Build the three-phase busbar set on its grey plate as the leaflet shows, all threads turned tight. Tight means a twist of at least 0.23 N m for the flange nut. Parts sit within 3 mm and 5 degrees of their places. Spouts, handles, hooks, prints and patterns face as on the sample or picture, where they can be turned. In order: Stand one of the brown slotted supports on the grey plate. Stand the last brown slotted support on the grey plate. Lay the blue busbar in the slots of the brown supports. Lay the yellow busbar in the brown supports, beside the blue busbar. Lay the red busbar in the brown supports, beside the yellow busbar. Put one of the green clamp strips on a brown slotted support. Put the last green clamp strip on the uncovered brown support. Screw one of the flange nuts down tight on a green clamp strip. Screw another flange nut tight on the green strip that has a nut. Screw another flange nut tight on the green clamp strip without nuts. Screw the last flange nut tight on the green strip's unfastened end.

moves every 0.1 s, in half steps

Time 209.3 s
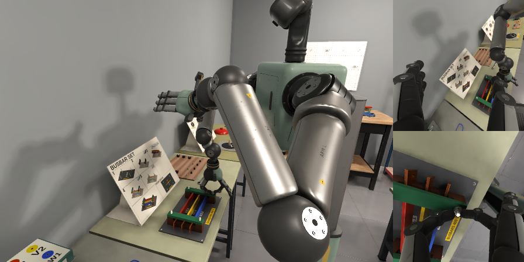C517 R518660499502600500600498507009t500485629i523589640m500511630r477583642e518558566 L485540435460537584588542523126t500576645i523426647m500426647r477426647e537560322

R503502499500528500500r500493503
R503502499501528498500
R504502500501528498500i500496502
R504502500502528501500i500494503
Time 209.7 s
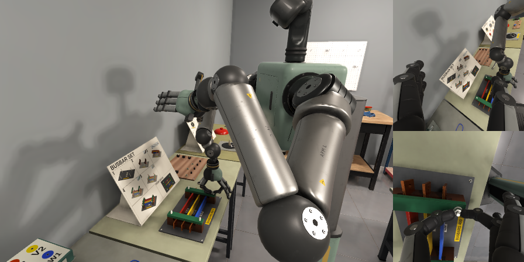C517 R518660499502600500599498487009t500484629i523587641m500511630r477577645e519559566 L485540434460537584588542523126t500576645i523426647m500426647r477426647e537560322

R504502500502528501500
R504502500500528500500i500494503
R504502500498518499500
R504502500501508498500i500495502
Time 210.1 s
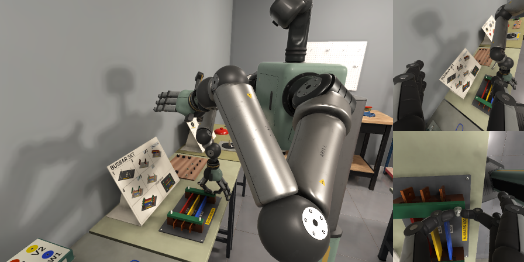C517 R518660499502600499596498472009t500484629i523580644m500511630r477577645e520559567 L485540435460537584588542523126t500576645i523426647m500426647r477426647e537560322

hold
hold
R504508500498504499500
R504514500498508499500
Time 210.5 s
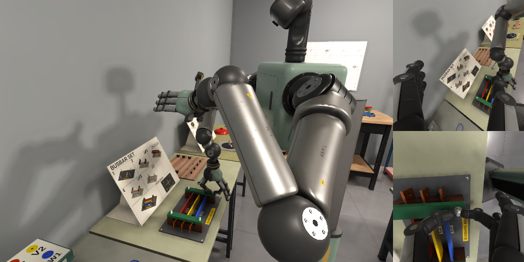C517 R518660499502600499595498470009t500485629i523577645m500511630r477577645e519559567 L485540434460536584588542523126t500576645i523426647m500426647r477426647e537560322

R504518500500514500500
R504522500501520498500
R504524500501528498500
R504524500501536498500e502510497
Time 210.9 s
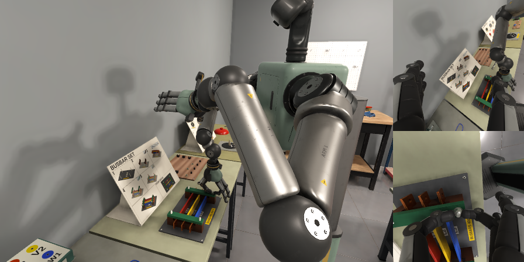C517 R518661499501600499590499456010t500484627i523577645m500512628r477577645e520560567 L486540434460536584587542523126t500576645i523426647m500426647r477426647e537560322

R506522501501538498500
R506522501501538498500
R506522501499538497500
R506522501499538497500
